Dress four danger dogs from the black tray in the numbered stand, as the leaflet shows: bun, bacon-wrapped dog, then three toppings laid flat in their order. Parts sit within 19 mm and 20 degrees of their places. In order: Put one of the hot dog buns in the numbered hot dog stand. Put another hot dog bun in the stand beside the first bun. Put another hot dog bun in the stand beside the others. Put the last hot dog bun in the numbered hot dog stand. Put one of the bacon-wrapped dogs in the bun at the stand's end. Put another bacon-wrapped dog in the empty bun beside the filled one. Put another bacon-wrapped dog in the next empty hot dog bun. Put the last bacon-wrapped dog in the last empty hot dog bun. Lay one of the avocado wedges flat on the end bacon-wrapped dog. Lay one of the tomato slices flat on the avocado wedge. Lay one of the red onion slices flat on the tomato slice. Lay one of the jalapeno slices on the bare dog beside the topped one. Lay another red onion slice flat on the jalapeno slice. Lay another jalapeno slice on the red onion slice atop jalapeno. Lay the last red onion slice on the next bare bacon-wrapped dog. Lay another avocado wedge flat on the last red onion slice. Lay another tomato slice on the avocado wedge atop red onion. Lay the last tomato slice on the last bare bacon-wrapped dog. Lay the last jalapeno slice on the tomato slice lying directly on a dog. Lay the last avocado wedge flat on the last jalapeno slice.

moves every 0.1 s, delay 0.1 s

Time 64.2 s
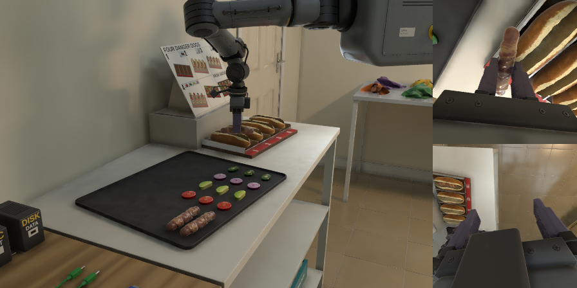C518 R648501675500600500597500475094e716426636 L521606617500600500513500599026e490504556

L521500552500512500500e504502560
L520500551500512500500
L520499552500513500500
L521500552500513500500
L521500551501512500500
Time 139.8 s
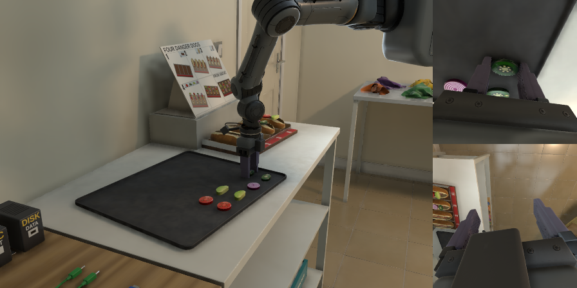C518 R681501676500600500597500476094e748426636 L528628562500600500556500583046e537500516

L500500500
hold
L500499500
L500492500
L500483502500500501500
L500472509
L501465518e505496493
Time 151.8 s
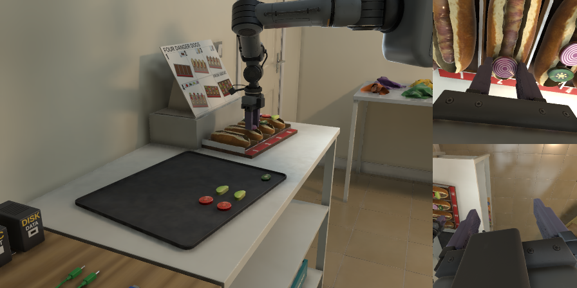C518 R681501676500600500597500476094e748427636 L537613644500600500558500581043e525505582

hold
hold
hold
L500493501
L500487498500500500509
L495486484
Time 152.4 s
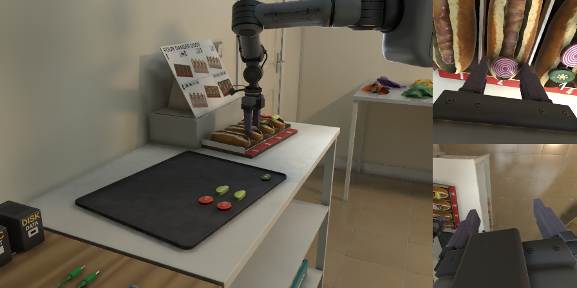C518 R681501676500600500597500476094e748427636 L536611644500600500558500581053e525504581

L490489468
L486494456
L486498450
L485500448
L484500448
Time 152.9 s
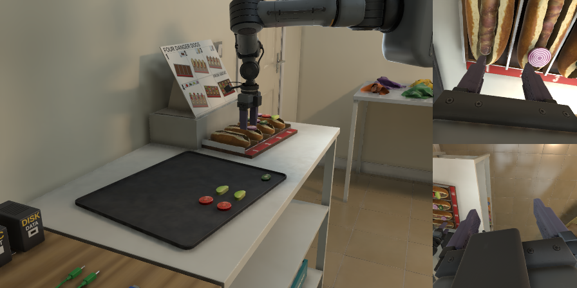C518 R681501676500600500597500476094e748427636 L530607624500600500558500581062e523503556

L484500449
L485501449500499500500
L485501449
L484500448
L484500448e521497456
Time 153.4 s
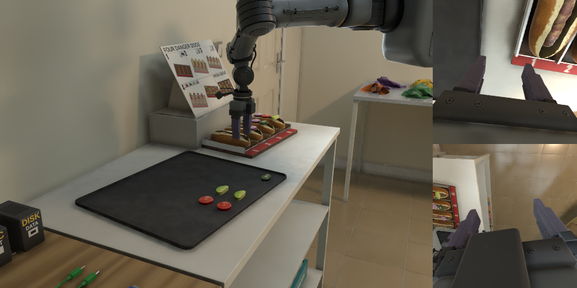C518 R681501676500600500597500476094e748427636 L521607595500600500557500582062e530501529

L485501448e522499459
L485502449
L484502449500499500500
L483502449
L484502449e521495474
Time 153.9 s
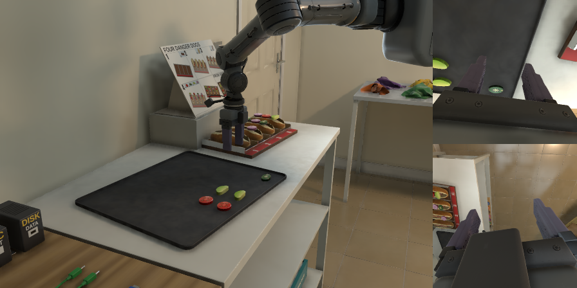C518 R681501676500600500597500476094e748427636 L513607570500600500557500582062e540500512

L485501448e521495477
L485502449e517494483
L484503451e515495485
L486504456e511497490
L491508467500499500500e506501495
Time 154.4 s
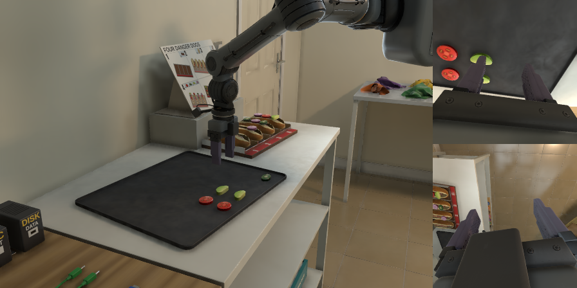C518 R681501676500600500597500476094e748426636 L505608542500600501557500582062e550496501

L494510480
L497508491
hold
hold
hold
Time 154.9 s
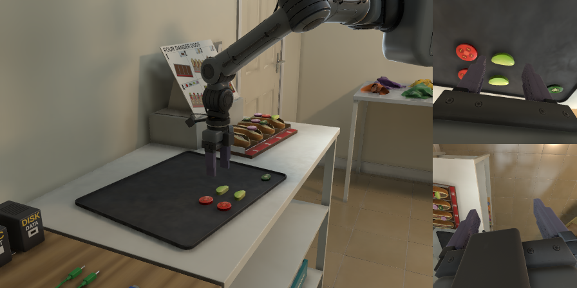C518 R681501676500600500597500476094e748426636 L502612532500600501556499583062e551497500

L503509498499500500500
L506519496
L507526495
L507528495500501500497
L504524498e496513504
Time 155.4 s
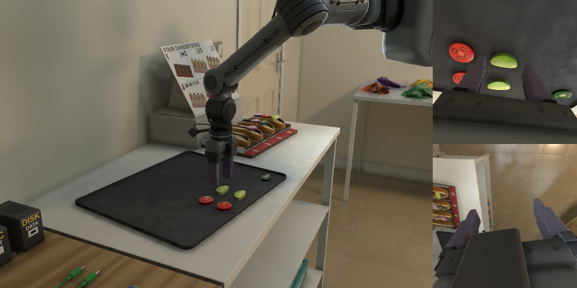C518 R681501676500600500597500476094e748426636 L504621530500600500556500583062e550499501

L501518499
L500510500
L500503500500500500497
hold
L500500500500500500497
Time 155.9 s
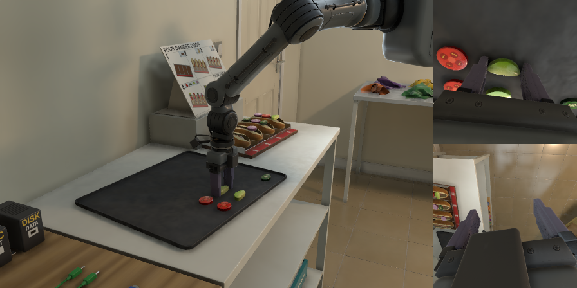C518 R681501676500600500597500476094e748427636 L505627530500600500557500582056e548503503

L500500500
L500500500500500500497
hold
hold
L500492500
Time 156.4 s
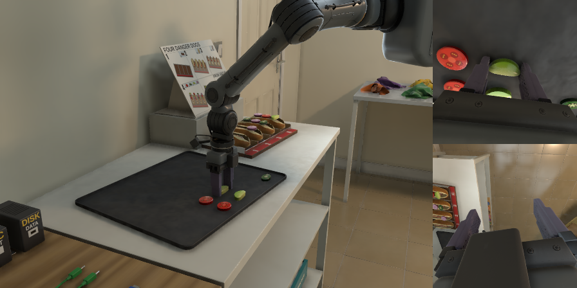C518 R681501676500600500597500476094e748427636 L505628530500600500557500582051e548503503

L501483501
L501474508
L503469518e507488495
L506474533e501495498
L509484545500500500500
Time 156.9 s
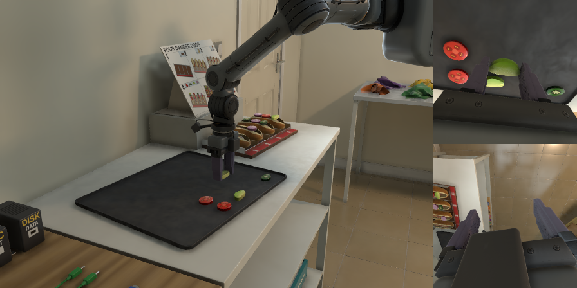C518 R681501676500600500597500476094e748426636 L506614537500600500557500582051e551498501

L510491552
L510493552e483504518
L510493552e481508521
L509493552e479507525
L509493552e479505527
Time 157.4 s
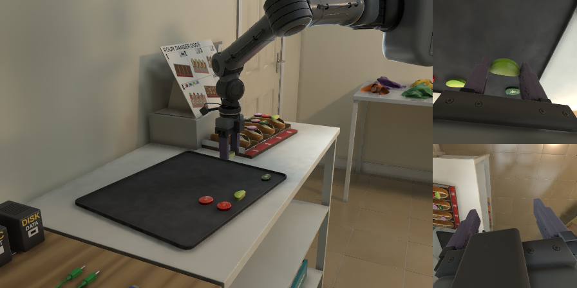C518 R681501676500600500597500476094e748426636 L511610563500600500557500582051e543500508

L510494551e479506530
L510493551
L510494551
L510496552
L510498552500501500500
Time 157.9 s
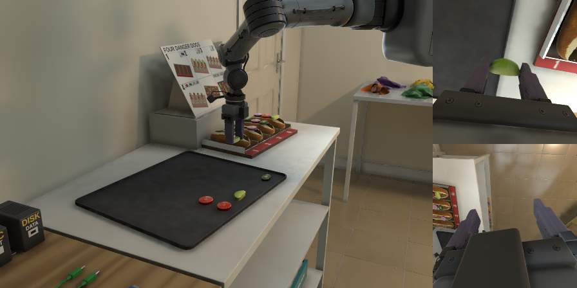C518 R681501676500600500597500476094e748426636 L517607594500600500557500582051e529502531

L510499551
L510500551
L510500552
L510500552
L510500551e497499550
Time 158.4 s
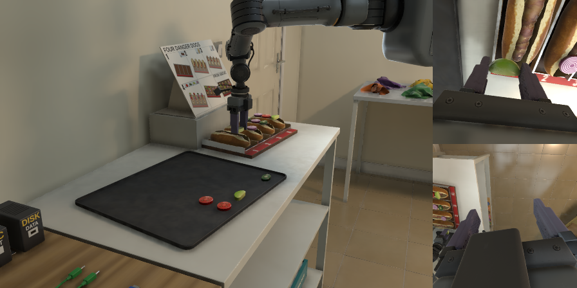C518 R681501676500600500597500476094e748426636 L523607623500600499558501582051e523503558

L510500551e500497552
L509500549
L508500544
L507502534
L505504524
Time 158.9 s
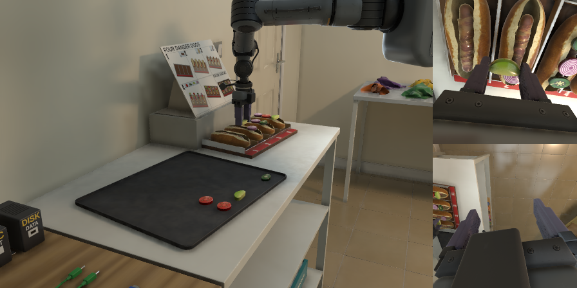C518 R681501676500600500597500476094e748427636 L528607647500600500558500582051e525503583

L502504512
L500501504
hold
hold
L500509500501501500500
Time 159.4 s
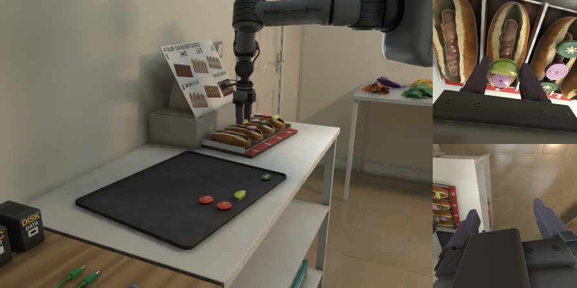C518 R681501676500600500597500476094e748427636 L528608650500600500558500582051e526503586

L500516500501501500512
L500512499
hold
L499500500
hold
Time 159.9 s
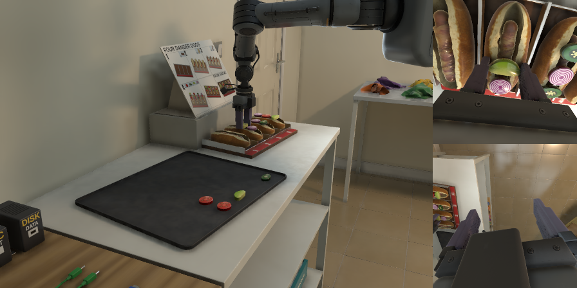C518 R681501676500600500597500476094e748427636 L528613650500600501558500581062e526505587

hold
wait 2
L500493500
L500487497499500499491
L495486484
L491489469
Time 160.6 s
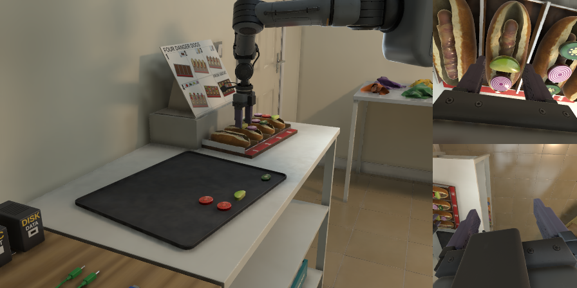C518 R681501676500600500597500476094e748427636 L528609649500600500558500581063e525503583

L488495456
L486498451
L486500449
L486500448
L486500448
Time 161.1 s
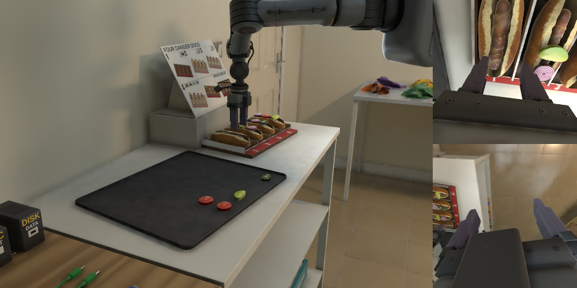C518 R681501676500600500597500476094e748427636 L521607624500600500558500581054e523503557

L485500449
L485500449
L486501448
L486501448e516500457
L486501449e518501458
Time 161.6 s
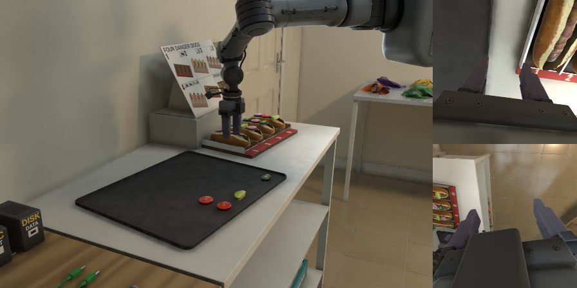C518 R681501676500600500597500476094e748427636 L514607598501600500558500581054e527502536

L486502449e518500463
L485502448e519499466
L485501449e521498467
L485501449
L486501449
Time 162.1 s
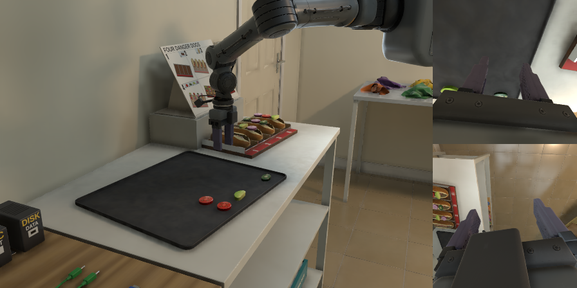C518 R681501676500600500597500476094e748427636 L505608567501600500558500581054e540501512

L485501449e517494480
L485501449e515496482
L486501449500499501500e515496483
L486501448e513496486
L486502449e509495490
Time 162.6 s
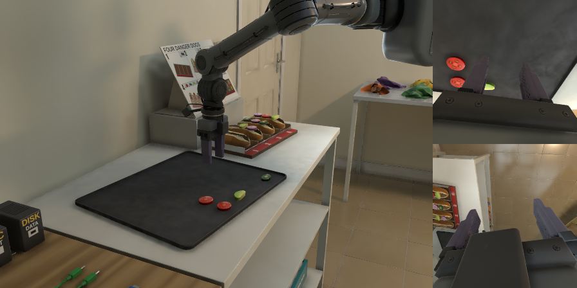C518 R681501676500600500597500476094e748426636 L497608542500600500558500582054e547499504

L486503452e505496494
L487504456e503500497
L491507468
L494510481
L497507491
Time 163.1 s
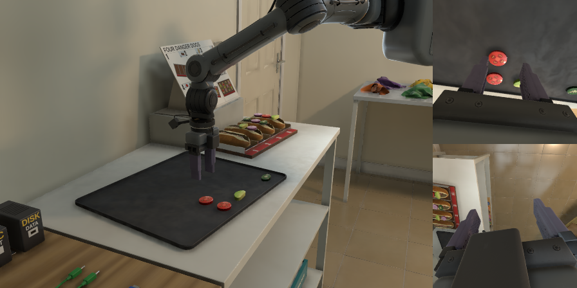C518 R681501676500600500597500476094e749426636 L490611517500600500558500582054e549499502

L499503497
hold
hold
hold
hold
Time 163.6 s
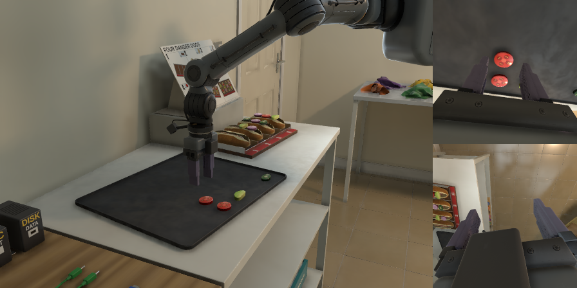C518 R681501676500600500597500476094e748426636 L490612515500600500558500582054e549499502

L504509498500499500500
L507519496
L508526496500498500500
L506528496500498500497e498518502
L504524498
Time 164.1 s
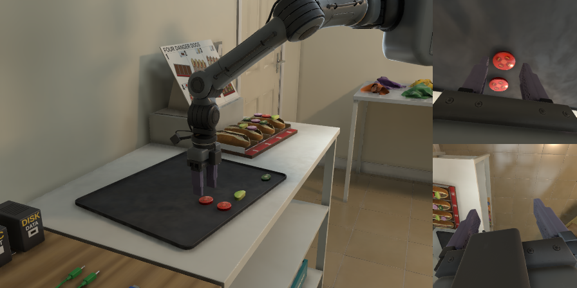C518 R681501676500600500597500476094e748426636 L493623513500600500556500583054e549504503

L502518499
L500510499
L500503500500500500497
hold
L500500500500500500497
